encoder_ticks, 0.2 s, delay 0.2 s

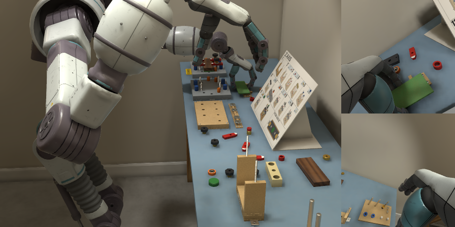R joints 31 71 35 117 70 -111 25, 470 -601 1353, 1 1 -100, 96 -26 1, 119, tips 21 -14 152, 30 130 154, 6 130 155. L joints 31 56 -19 87 51 -52 11, 698 547 827, -1 0 -100, -100 0 1, 51, tips 22 -21 153, 33 -93 154, 9 -92 154. Torso joints 529. Base. Camera 331 -1613 1696, 0 91 -42, 100 -2 -3
2401,2852,2447,3374,2842,781,2329,119,21,-14,152,30,130,154,6,130,155,2404,2684,1828,3041,2628,1453,2171,51,22,-21,153,33,-93,154,9,-92,154,529,0,0,2048

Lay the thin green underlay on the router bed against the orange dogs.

2401,2851,2449,3375,2842,779,2329,119,21,-14,152,30,130,154,6,130,155,2370,2726,1855,3100,2643,1437,2202,36,23,-33,151,33,-86,154,8,-85,152,529,0,0,2048
